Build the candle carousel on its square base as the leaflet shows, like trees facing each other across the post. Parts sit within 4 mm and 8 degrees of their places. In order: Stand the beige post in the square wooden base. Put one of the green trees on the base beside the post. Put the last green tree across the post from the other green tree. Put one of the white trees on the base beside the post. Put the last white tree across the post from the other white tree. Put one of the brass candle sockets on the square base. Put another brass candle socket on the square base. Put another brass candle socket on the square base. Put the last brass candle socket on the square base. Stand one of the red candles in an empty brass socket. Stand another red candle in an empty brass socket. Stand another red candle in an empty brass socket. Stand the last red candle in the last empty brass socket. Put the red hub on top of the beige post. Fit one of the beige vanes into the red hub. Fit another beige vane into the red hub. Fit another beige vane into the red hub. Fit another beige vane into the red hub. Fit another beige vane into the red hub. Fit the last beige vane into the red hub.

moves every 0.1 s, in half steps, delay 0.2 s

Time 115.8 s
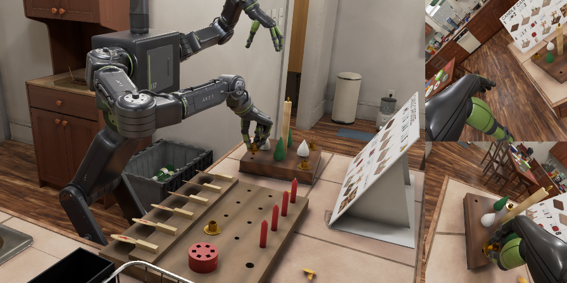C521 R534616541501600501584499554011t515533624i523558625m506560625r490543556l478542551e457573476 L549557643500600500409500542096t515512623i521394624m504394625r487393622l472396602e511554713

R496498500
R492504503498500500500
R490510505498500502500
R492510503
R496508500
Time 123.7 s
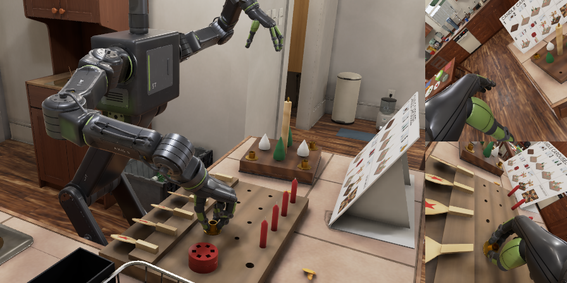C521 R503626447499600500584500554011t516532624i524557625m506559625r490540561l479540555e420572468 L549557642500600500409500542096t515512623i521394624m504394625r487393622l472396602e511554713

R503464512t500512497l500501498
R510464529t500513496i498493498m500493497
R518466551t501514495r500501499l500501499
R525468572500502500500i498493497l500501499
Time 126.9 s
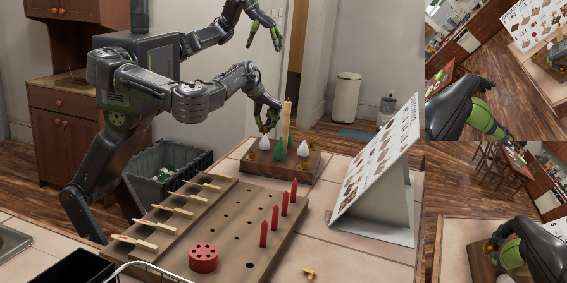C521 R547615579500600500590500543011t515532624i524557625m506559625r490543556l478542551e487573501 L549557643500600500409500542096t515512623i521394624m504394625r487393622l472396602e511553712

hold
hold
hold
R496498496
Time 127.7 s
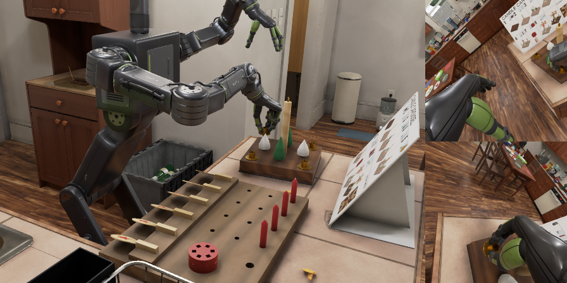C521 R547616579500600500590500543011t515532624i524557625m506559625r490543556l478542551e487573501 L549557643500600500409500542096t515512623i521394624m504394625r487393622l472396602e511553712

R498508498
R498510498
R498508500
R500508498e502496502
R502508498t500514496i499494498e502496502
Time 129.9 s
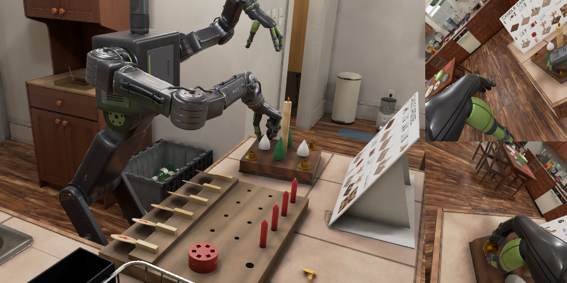C521 R548623579500600500590500543025t515526624i524565625m506566625r490542557l478541552e486576501 L549557643500600500409500542096t515512623i521394624m504394625r487393622l472396602e511553712

Rl500500503
R498496500r500500502l500500502
R498482500r500500502
R496464498r500500502
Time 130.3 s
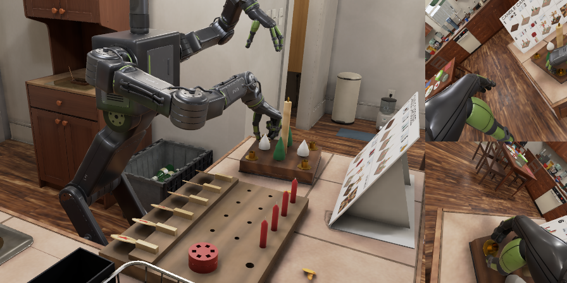C521 R548623579500600500590500543033t515523624i524571625m506571625r490540563l478540557e486576501 L549557643500600500409500542096t515512623i521394624m504394625r487393622l472396602e511553712

R496454494r500500502l501500501
R493452486500502500500
R484456473l501499501
R471462460500504500500
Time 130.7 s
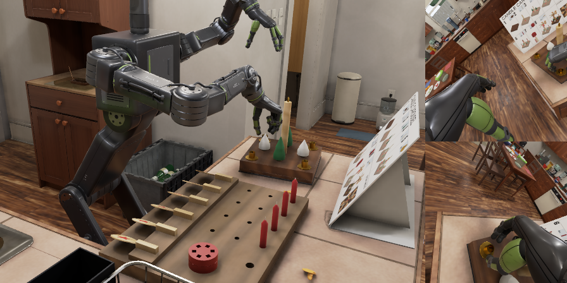C521 R548617579500600500590500543033t515523624i523571625m506571625r490540565l478540559e487573501 L549557643500600500409500542096t515512623i521394624m504394625r487393622l472396602e511553712

R450468447
R433472439500504500500e446482444
R431476435498506500500e438484440
R439480434e436488446
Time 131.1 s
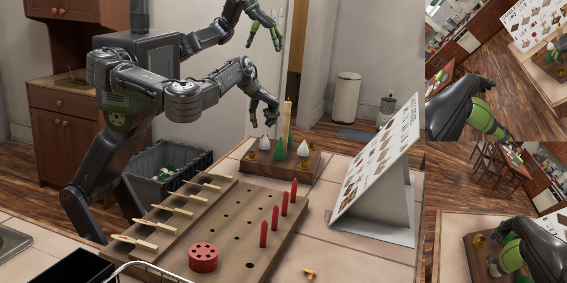C521 R542609571500600500591500541033t515523624i523571625m506571625r490540566l479539560e481570493 L549557643500600500409500542096t515512623i521394624m504394625r487393622l472396602e511553712

R457486437500504502500e443492458
R481488437500504502500e449492466
R507488433500506502500
R529488426500506500500
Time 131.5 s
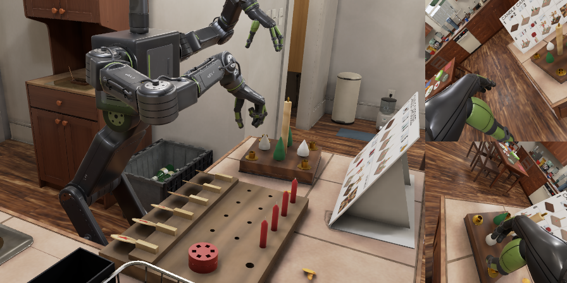C521 R530604556500600500593500538033t515523624i523571625m506571625r490540566l479539560e468567481 L549557643500600500409500542096t515512623i521394624m504394625r487393622l472396602e511553713

R546490420500506500500
R556490416500506500500
R556492412500506500500
R550492410500508500500
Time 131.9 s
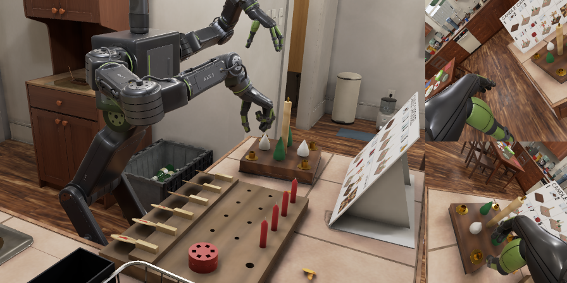C521 R536602541500600500594500534033t515523624i523571625m506571625r490540566l479539560e461566477 L549557643500600500409500542096t515512623i521394624m504394625r487393622l472396602e511553713

R539494405500508498500
R529496400500508498500
R519498396500508500500e485496493
R511498395498508500500e485494493
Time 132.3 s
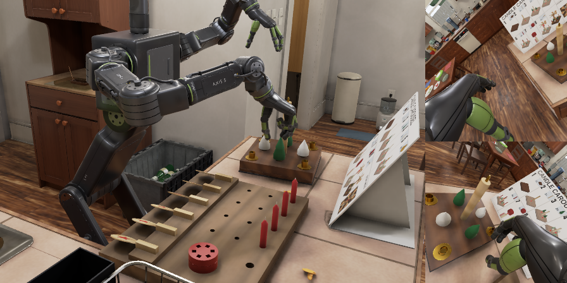C521 R548601521499600501596500529033t515523624i523571625m506571625r490540566l479539560e460566477 L549557643500600500409500542096t515512623i521394624m504394625r487393622l472396602e511553713

R505502395498508498500e485502493
R503508398500508498500e490504495
R502514410500508498500
R499520426500506500500
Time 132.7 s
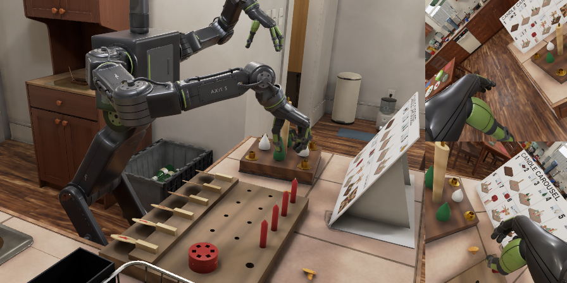C521 R553601499499600500597501523033t515523624i523571625m506571625r490540566l479539560e457566475 L549557643500600500409500542096t515512623i521394624m504394625r487393622l472396602e511553713

R499526452500504500500
R498526474
R497516490498502500500
hold
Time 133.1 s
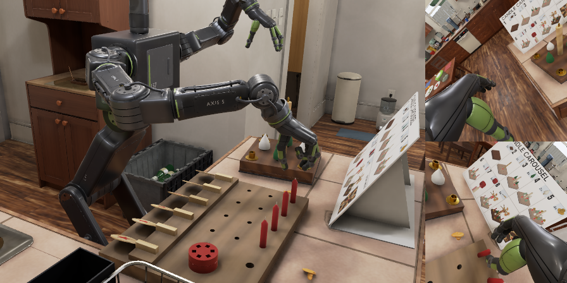C521 R554606483500600501598500519033t515523624i523571625m506571625r490540566l479539560e456568475 L549557642500600500409500542096t515512623i521394624m504394625r487393622l472396602e511553713

hold
R498498500
hold
R498506500t500504500i500496500m500495500
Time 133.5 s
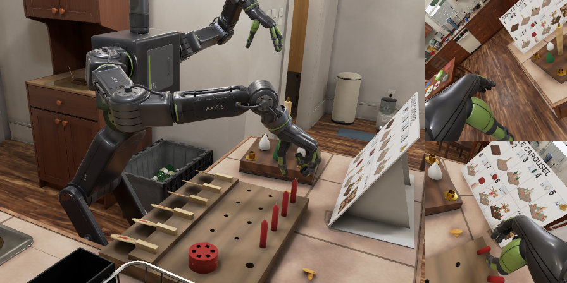C521 R554608481499600500598501518033t515523624i523571625m506571625r490540566l479539560e455569475 L549557643500600500409500542096t515512623i521394624m504394625r487393622l472396602e511553713

R500518500
R500530498t500504500i500496500m500495500
R498540498t500503500i500496500m500495500
R498538500t500503500i500496500m500495500
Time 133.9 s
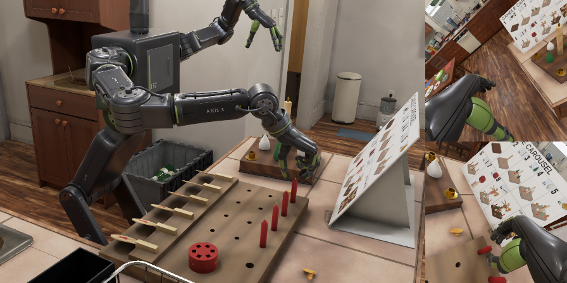C521 R554611481500600500598500518026t515526624i523567625m506567625r490540566l479539560e456570475 L549557643500600500409500542096t515512623i521394624m504394625r487393622l472396602e511553713

R498530500t500503500i500496500m500495500
R498516500t500503500i500495500m500495500
R498506500t500503500i500495500m500495500
Rt500504500i500495500m500495500
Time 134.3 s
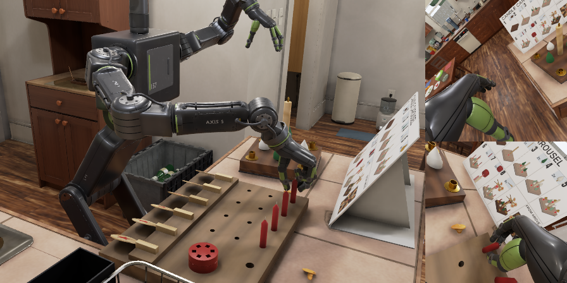C521 R554619481499600500598501518017t515530624i523562625m506561625r490540566l479539560e455573475 L549557642500600500409500542096t515512623i521394624m504394625r487393622l472396602e511553713

Rt500498500i500495500m500495500
R496498500i500495500m500495500
Ri500494500m500495500
Rt500501500i500497500m500499500
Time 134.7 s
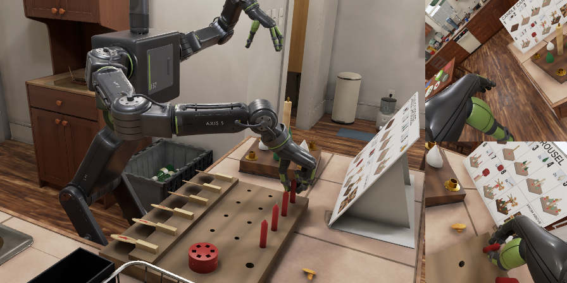C521 R554619481500600500598500518010t515531624i524556626m506554626r490540566l479539560e455574475 L549557643500600500409500542096t515512623i521394624m504394625r487393622l472396602e511553713

Rt500507499i499498499m500498498r500500499l500500499
Rt501512497i498496497m500495496r500500497l500500497
Rt501512497i499495497l501500497
Rt501508498i499495498m499495498r500500497
Rt500508498r500500497l501501497
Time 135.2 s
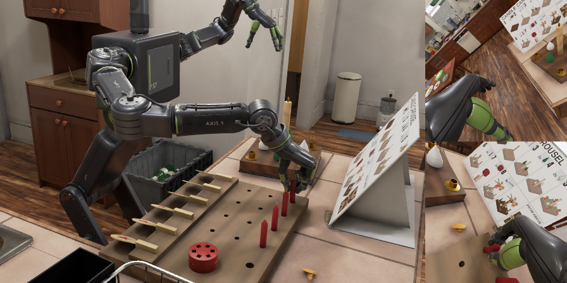C521 R554619481500600500598500518007t515532624i523554626m507553625r490540565l479539559e455574475 L549557643500600500409500542096t515512623i521394624m504394625r487393622l472396602e511553713

hold
Rr500500497l500500498
Rr500501497l500500498
R498498502
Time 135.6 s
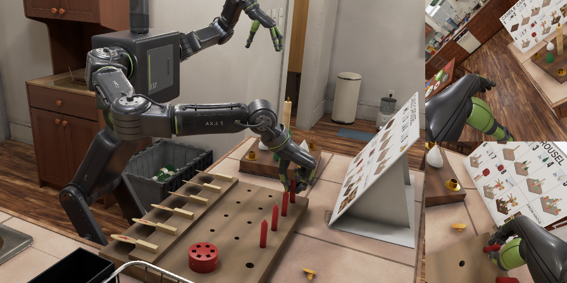C521 R554619481500600500598500518006t515532624i524554625m506553625r490540561l479540555e455574475 L549557643500600500409500542096t515512623i521394624m504394625r487393622l472396602e511553713

hold
Rr500501498l500501498
hold
hold
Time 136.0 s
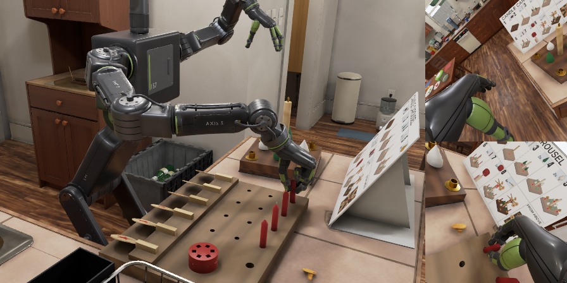C521 R554619481500600500598500518006t515532624i524554625m506553625r490541557l479540552e455574475 L549557643500600500409500542096t515512623i521394624m504394625r487393622l472396602e511553713

R498486500r500501499l500501499
R498474500
R498466500
R498468500
R498464504
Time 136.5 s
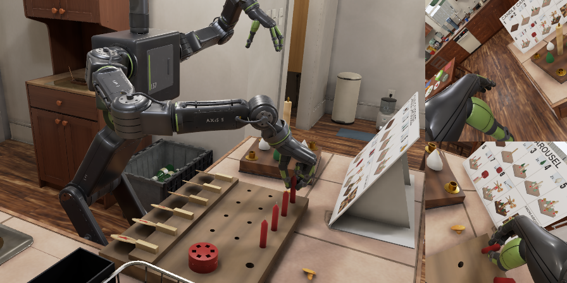C521 R554616481499600500598500518006t515532624i524554625m506553625r490542556l478541551e456573475 L549557642500600500409500542096t515512623i521394624m504394625r487393622l472396602e511553713

R501458510e506476500
R508454526
R517452545
R527456570500500502500
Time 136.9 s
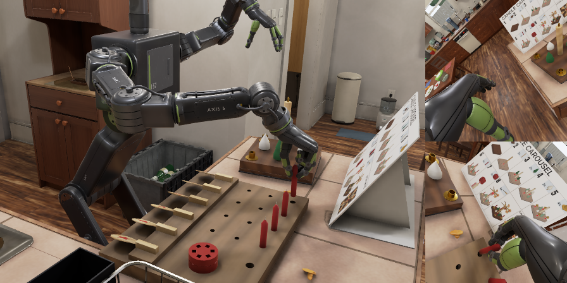C521 R555608482500600500598500518006t515532624i524554625m506553625r490542556l478541551e456569475 L549557642500600500409500542096t515512623i521394624m504394625r487393622l472396602e511554713

R532462586498500504500
R537470596
R537476598500500502500
R537482598500500504500e559482540
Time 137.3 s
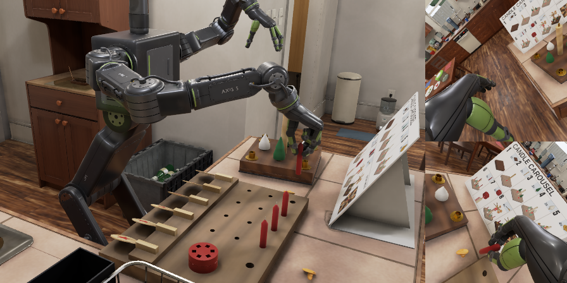C521 R561600499498600499598502518006t515532624i524554625m506553625r490542556l478541551e463565478 L549557643500600500409500542096t515512623i521394624m504394625r487393622l472396602e511554713

R535488594e557482544
R530498580500500502500e549492541
R522508563500500502500e539500535
R513518539e526506522
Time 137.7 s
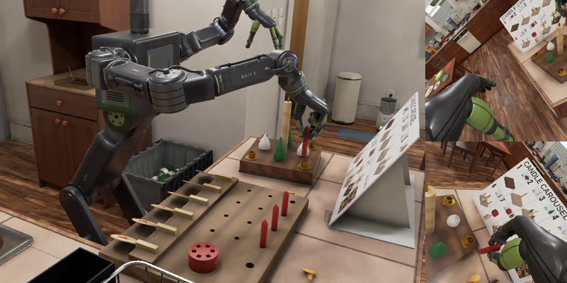C521 R569597520496600499598505518006t515532624i524554625m506553625r490542556l478541551e475561487 L549557643500600500409500542096t515512623i521394624m504394625r487393622l472396602e511554713

R503526518e513510511
R498514506
hold
hold
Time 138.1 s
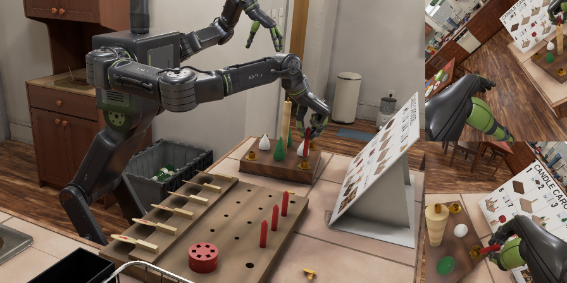C521 R571601527494600499598506518006t515532624i524554625m506553625r490542556l478541551e481562492 L549557643500600500409500542096t515512623i521394624m504394625r487393622l472396602e511553713

hold
R498504498
R500512498
R500512498
R498510498
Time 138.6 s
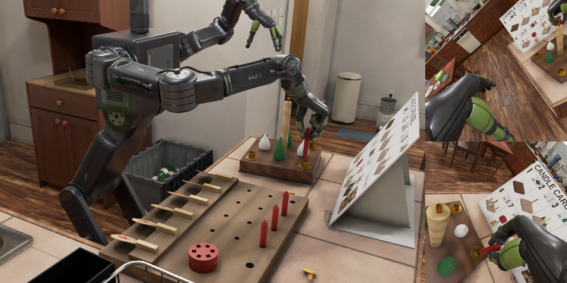C521 R571602528495600499598505518006t515532624i524554625m506553625r490542556l478541551e481562492 L549557643500600500409500542096t515512623i521394624m504394625r487393622l472396602e511553713

R498508498
R498508498
R498506498
R498504500
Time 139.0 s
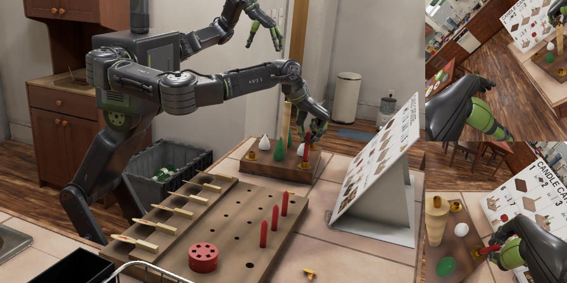C521 R572605527495600499598505518006t515532624i524554625m506553625r490542556l478541551e481564493 L549557643500600500409500542096t515512623i521394624m504394625r487393622l472396602e511553713

hold
hold
R496498498
Rt500508498i499496499m500496498r499501500
